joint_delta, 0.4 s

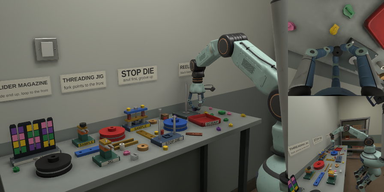R joints 29 45 62 5 65 -111, 544 -306 40, 0 1 -100, 18 98 1, 22, tips 0 -16 146, 20 9 146, -17 9 146. Torso joints 259. Base. Camera -243 922 414, 70 -69 -20, -71 -70 -4

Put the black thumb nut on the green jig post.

R504474475499550501485t500511495i481491490m518491491 B500500500
